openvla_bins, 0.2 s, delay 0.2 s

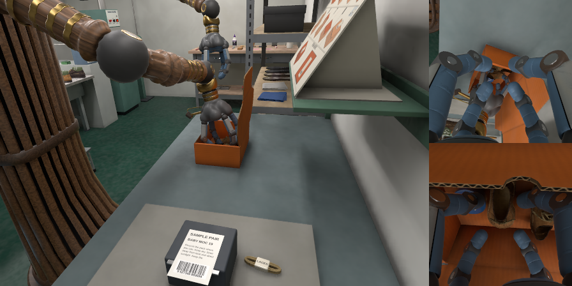R 43 3 1033, 30 92 27, 84 -38 39, 69, tips 0 -44 179, 44 0 179, 0 44 179, -44 0 179. L 9 -305 1199, 10 99 14, 58 -17 79, 40, tips 0 30 179, 30 0 179, 0 -30 179, -30 0 179. Base. Camera 500, -4 -90 -44

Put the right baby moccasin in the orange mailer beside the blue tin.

123 105 120 128 128 128 91 128 128 128 128 128 128 128 128 128 128 128 128 128 128 128 128 128 128 52 128 128 128 128 128 128 128 128 128 128 128 128 128 128 128
